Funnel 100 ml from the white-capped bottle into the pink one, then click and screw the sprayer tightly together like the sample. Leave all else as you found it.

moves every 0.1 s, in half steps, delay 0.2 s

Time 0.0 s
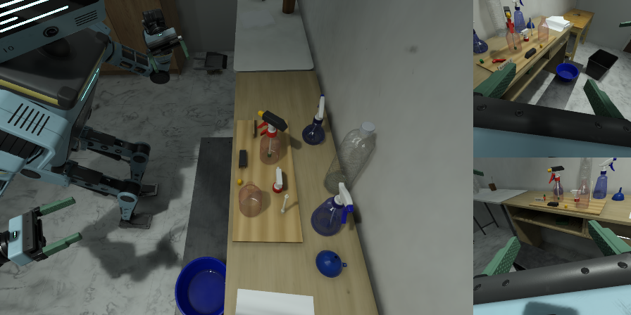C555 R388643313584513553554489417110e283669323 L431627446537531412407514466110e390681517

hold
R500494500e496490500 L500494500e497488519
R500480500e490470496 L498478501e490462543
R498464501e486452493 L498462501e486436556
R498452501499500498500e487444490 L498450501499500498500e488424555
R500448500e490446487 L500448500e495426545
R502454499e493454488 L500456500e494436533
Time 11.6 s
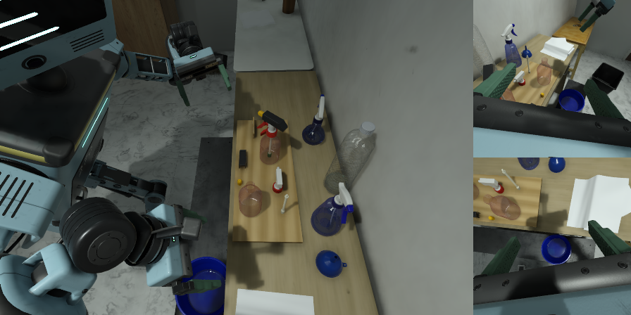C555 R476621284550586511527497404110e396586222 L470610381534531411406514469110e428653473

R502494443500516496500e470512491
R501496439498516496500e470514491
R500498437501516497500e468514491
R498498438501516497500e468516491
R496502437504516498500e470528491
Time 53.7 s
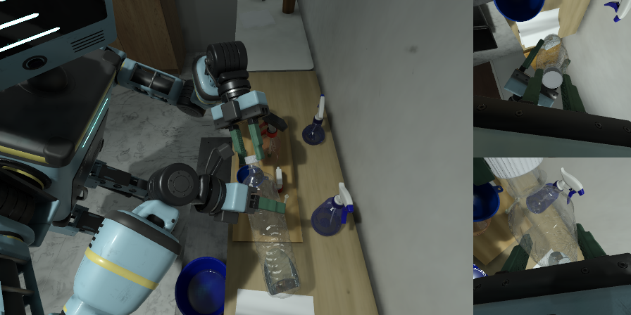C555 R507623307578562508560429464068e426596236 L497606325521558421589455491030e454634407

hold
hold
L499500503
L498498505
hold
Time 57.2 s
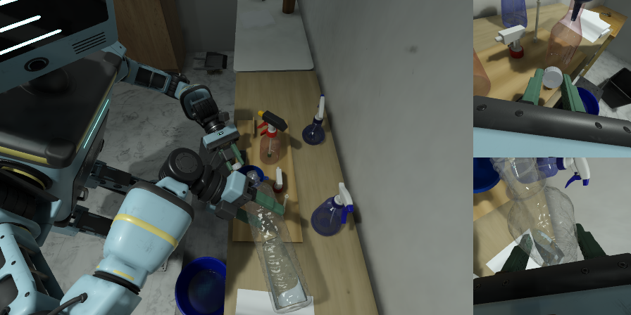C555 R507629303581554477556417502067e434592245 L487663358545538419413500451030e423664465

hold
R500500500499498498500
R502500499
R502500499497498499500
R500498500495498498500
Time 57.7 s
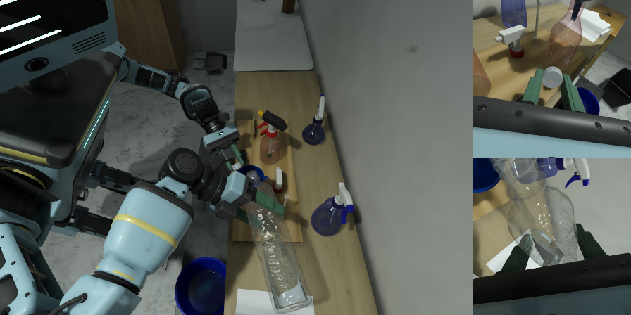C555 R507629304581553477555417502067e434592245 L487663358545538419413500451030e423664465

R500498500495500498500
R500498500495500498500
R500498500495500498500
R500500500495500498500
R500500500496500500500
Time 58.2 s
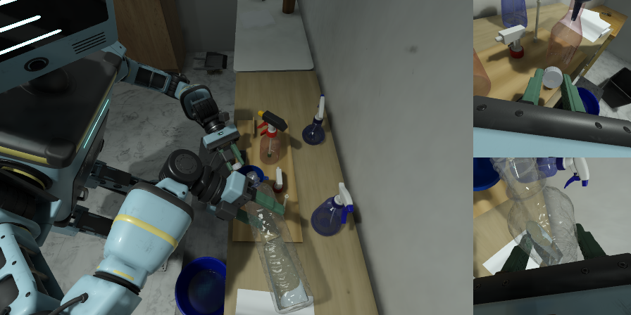C555 R508629303582552476554416505067e435592245 L487663358545538419413500451030e423664465

R500500500494500500500
R498498501495500498500
R498498501495500498500
R500498500496500500500
R500498500496500500500
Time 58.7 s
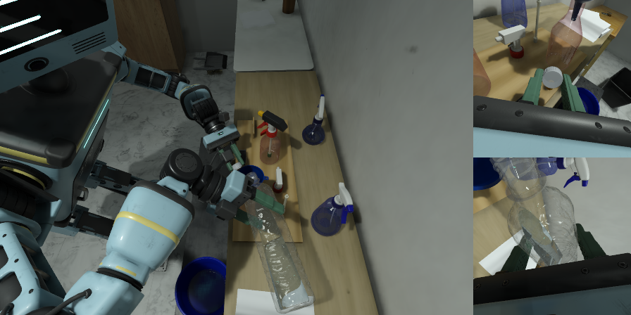C555 R507629303583550474553416509067e435592246 L487663358545538419413500451030e423664465

R500498500495500498500
R501498502495500498500
R501498502495500498500
R500498500495500498500
R497498499496500500500
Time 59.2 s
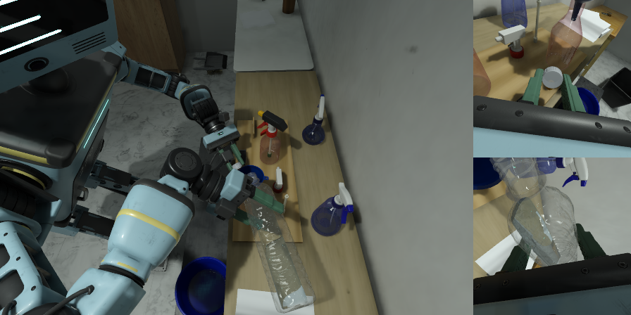C555 R508629303583548472553416512067e436592247 L487663358545538419413500451030e423664465

R498496501496500500500
R501496502495500498500
R501498502495500498500
R500498500496500500500
R498498501496500500500
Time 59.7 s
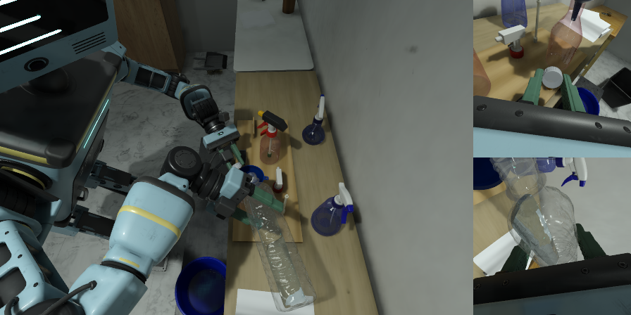C555 R507628304584546470552416516067e437591248 L487663358545538419413500451030e423664465

R498498501495500498500
R499498503495500498500
R501498502496500500500
R500498500496500500500
R500496500495500498500
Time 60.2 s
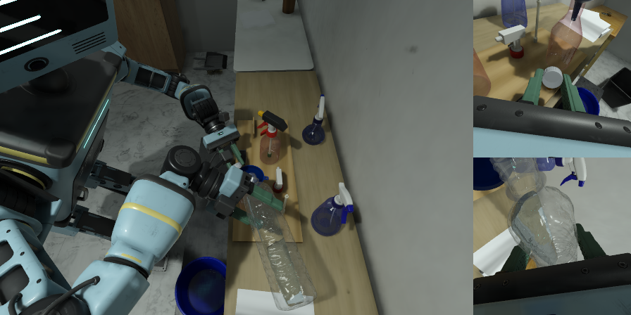C555 R507628304584544468551416519067e438591249 L487663358545538419413500451030e423664465

R498494501495500498500
R499494503496500500500
R499496503496500500500
R501496502495500498500
R500496500495500498500
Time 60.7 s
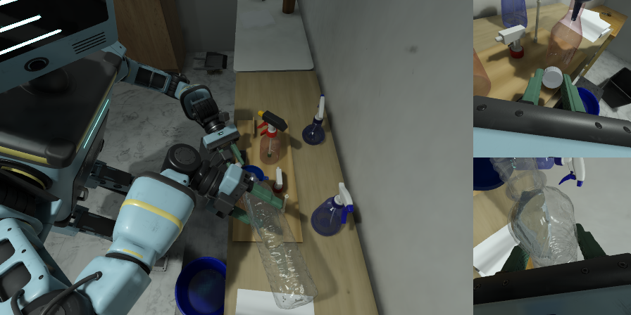C555 R507627304584542466550417523067e438590250 L487663358545538419413500451030e423664465

R500494500496500500500
R499494503496500500500
R499496503496500500500
R500496500496500500500
R500498500497500499500
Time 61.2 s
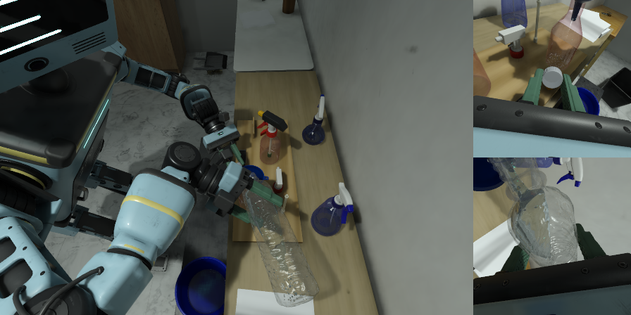C555 R507626304585539465549417527067e439589251 L487663358545538419413500451030e423664465

hold
hold
hold
hold
hold
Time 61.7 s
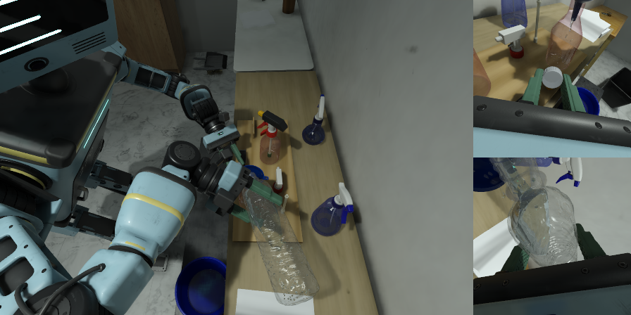C555 R507626305585538464549418528067e439589252 L487663358545538419413500451030e423664465

hold
hold
hold
hold
hold
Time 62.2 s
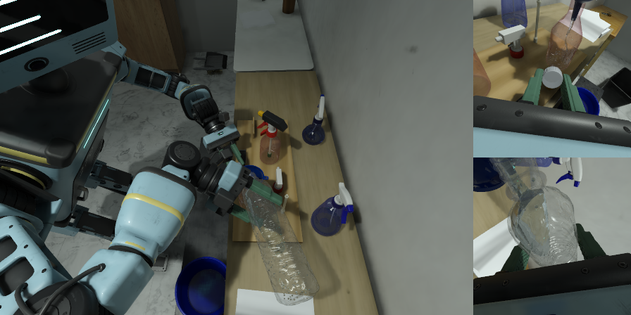C555 R507626305585538464549418528067e439589252 L487663358545538419413500451030e423664465

R500498500
hold
hold
hold
hold
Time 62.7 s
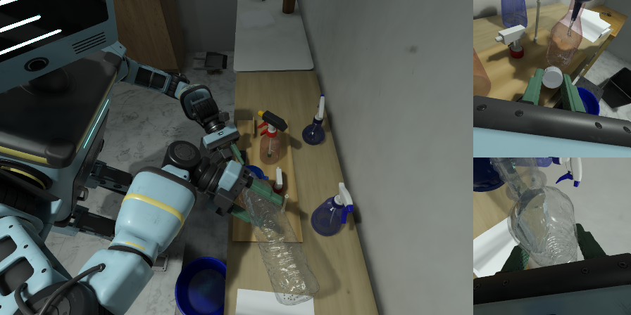C555 R507625305585538464549418528067e439589252 L487663358545538419413500451030e423664465

hold
hold
hold
hold
hold
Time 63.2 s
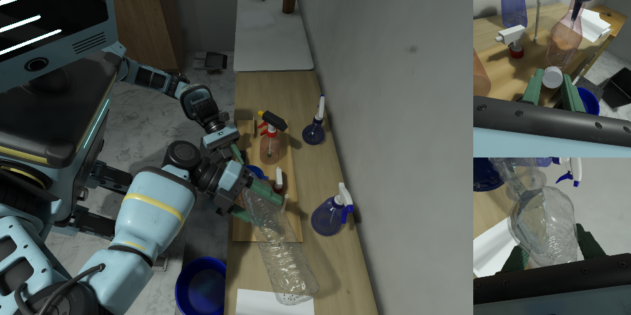C555 R507625305585538464549418528067e439589252 L487663358545538419413500451030e423664465

hold
hold
hold
hold
hold
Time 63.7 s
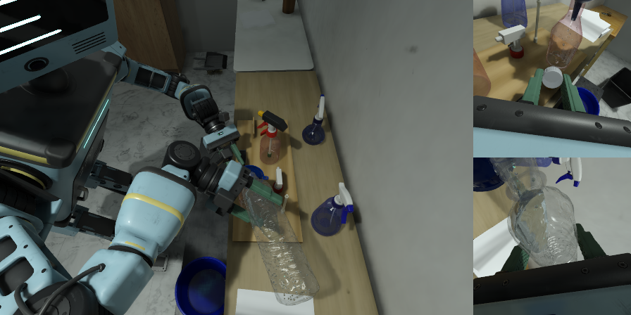C555 R507625305585538464549418528067e439589252 L487663358545538419413500451030e423664465

hold
hold
hold
hold
hold
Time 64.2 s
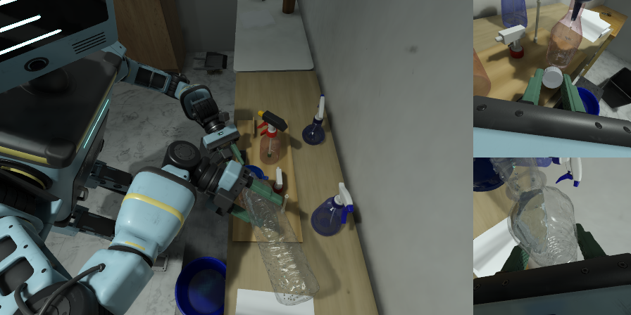C555 R507625305585538464549418528067e439589252 L487663358545538419413500451030e423664465

hold
hold
hold
hold
hold
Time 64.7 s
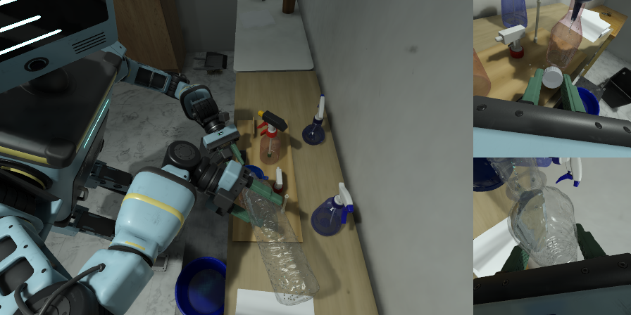C555 R507625305585538464549418528067e439589252 L487663358545538419413500451030e423664465

hold
hold
hold
hold
hold
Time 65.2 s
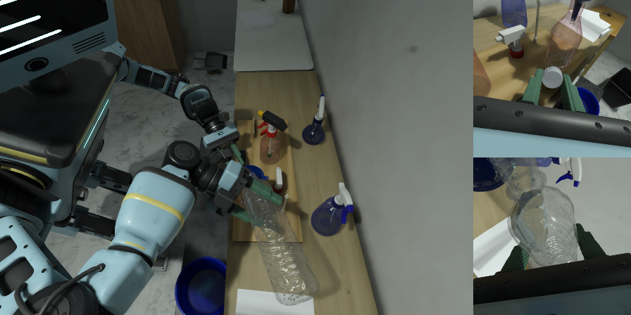C555 R507625305585538464549418528067e439589252 L487663358545538419413500451030e423664465

hold
hold
hold
hold
hold
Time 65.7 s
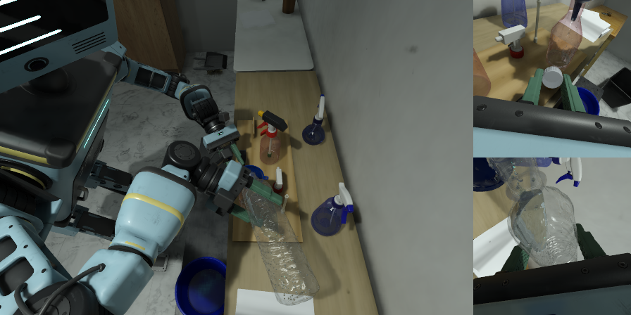C555 R507625305585538464549418528067e439589252 L487663358545538419413500451030e423664465

hold
hold
hold
hold
hold
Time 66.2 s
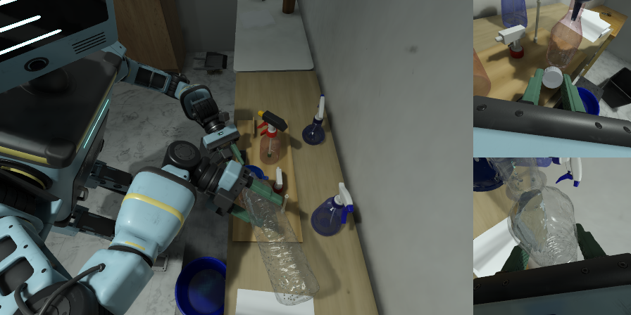C555 R507625305585538464549418528067e439589252 L487663358545538419413500451030e423664465

hold
hold
hold
hold
hold
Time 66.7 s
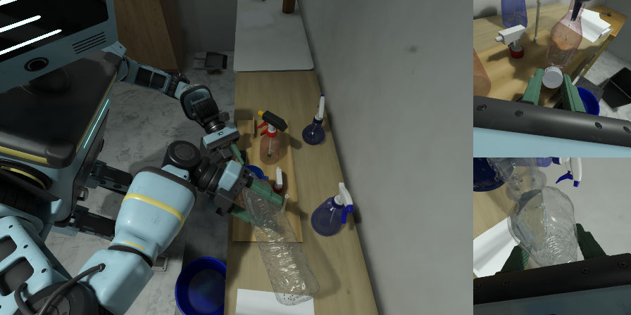C555 R507625305585538464549418528067e439589252 L487663358545538419413500451030e423664465

hold
hold
hold
hold
hold
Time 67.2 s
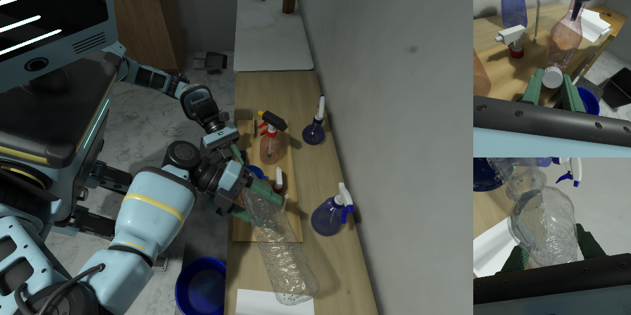C555 R507625305585538464549418528067e439589252 L487663358545538419413500451030e423664465

hold
hold
hold
hold
hold
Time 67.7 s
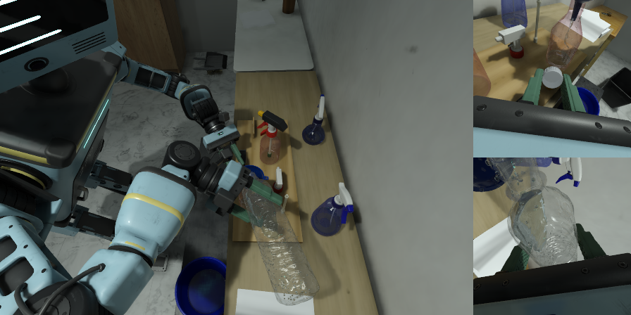C555 R507625305585538464549418528067e439589252 L487663358545538419413500451030e423664465

hold
hold
hold
hold
hold
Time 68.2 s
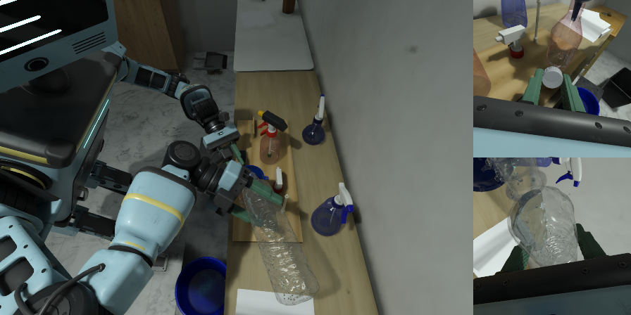C555 R507625305585538464549418528067e439589252 L487663358545538419413500451030e423664465

hold
hold
hold
hold
hold
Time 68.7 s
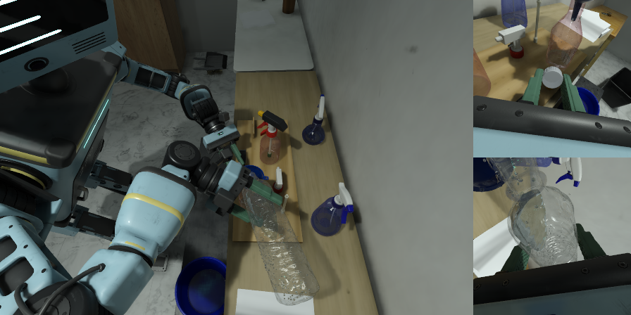C555 R507625305585538464549418528067e439589252 L487663358545538419413500451030e423664465

hold
hold
hold
hold
hold
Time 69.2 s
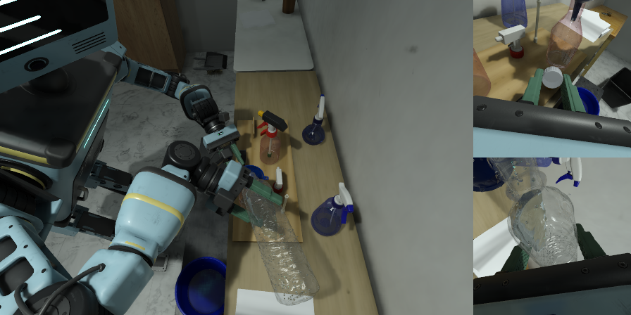C555 R507625305585538464549418528067e439589252 L487663358545538419413500451030e423664465

hold
hold
hold
hold
hold
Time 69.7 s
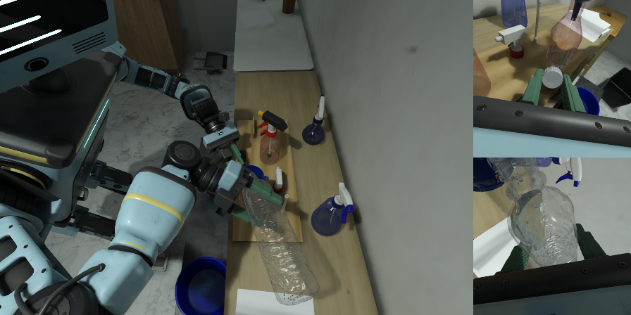C555 R507625305585538464549418528067e439589252 L487663358545538419413500451030e423664465

hold
hold
hold
hold
hold
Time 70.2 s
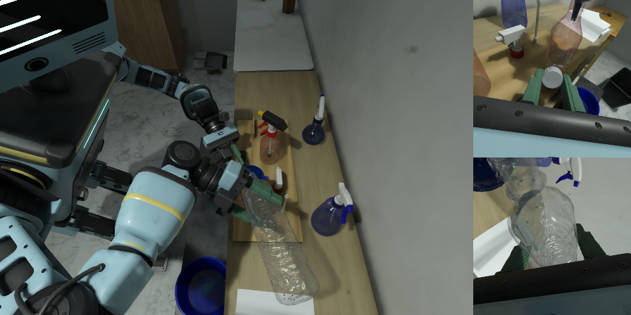C555 R507625305585538464549418528067e439589252 L487663358545538419413500451030e423664465

hold
hold
hold
hold
hold
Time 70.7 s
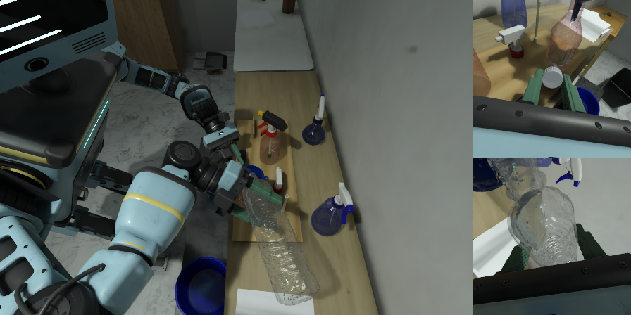C555 R507625305585538464549418528067e439589252 L487663358545538419413500451030e423664465

hold
hold
hold
hold
hold
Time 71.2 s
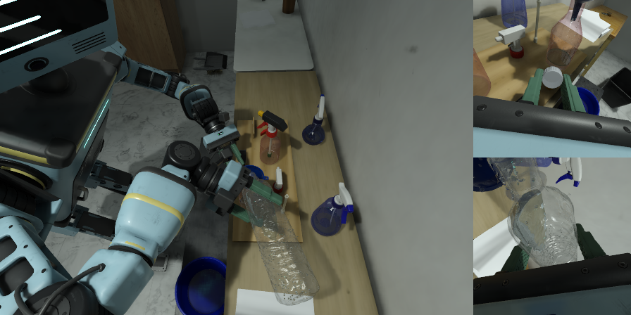C555 R507625305585538464549418528067e439589252 L487663358545538419413500451030e423664465

hold
hold
hold
hold
hold
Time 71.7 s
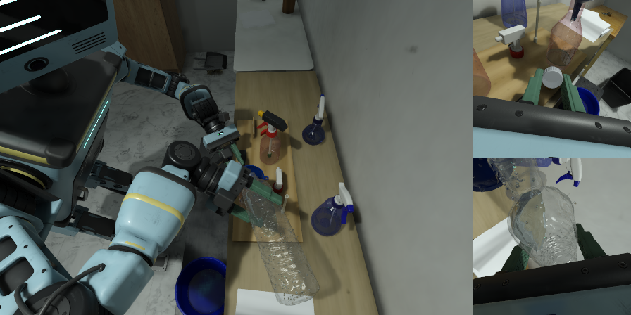C555 R507625305585538464549418528067e439589252 L487663358545538419413500451030e423664465

hold
hold
hold
hold
hold
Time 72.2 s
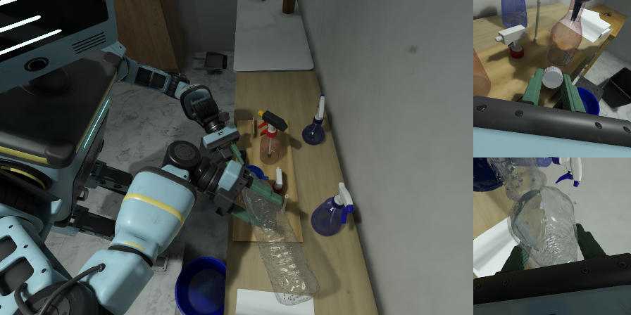C555 R507625305585538464549418528067e439589252 L487663358545538419413500451030e423664465

hold
hold
hold
hold
hold
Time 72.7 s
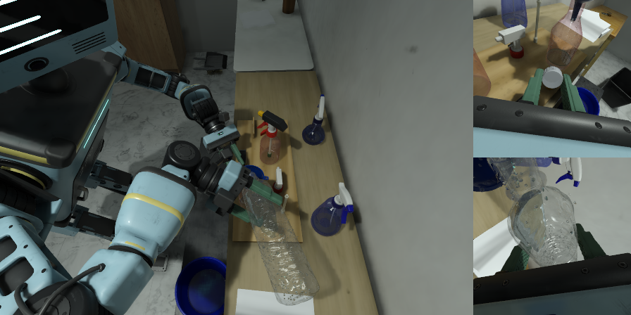C555 R507625305585538464549418528067e439589252 L487663358545538419413500451030e423664465

hold
hold
hold
hold
hold
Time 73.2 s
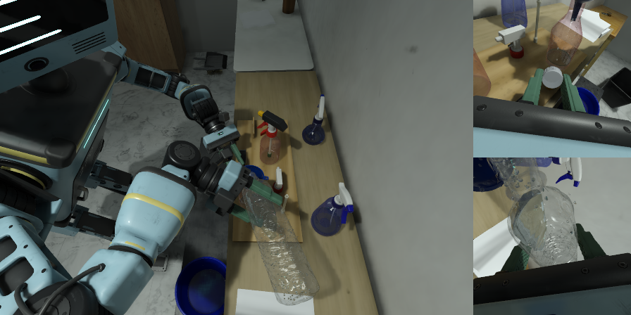C555 R507625305585538464549418528067e439589252 L487663358545538419413500451030e423664465

hold
R498498501497500499500
R499498503
R499496503496498500500
R501496502
